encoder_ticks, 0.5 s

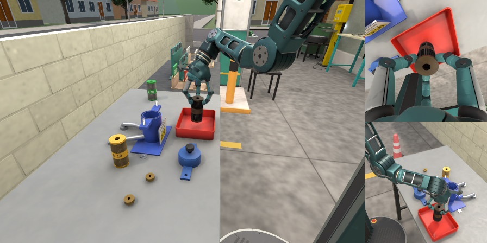R joints 23 18 82 41 -97 96, 479 -93 137, 0 0 -100, -39 -92 0, 43, tips 0 -30 152, 27 15 152, -25 14 152. Torso joints 839. Base. Camera 26 518 461, 57 -65 -49, -75 -66 1
2312,2252,2976,2509,943,3140,43,0,-30,152,27,15,152,-25,14,152,839,0,0,2048

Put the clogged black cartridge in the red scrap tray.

2313,2253,2880,2507,1018,3076,10,0,-23,150,18,9,149,-16,9,149,839,0,0,2048
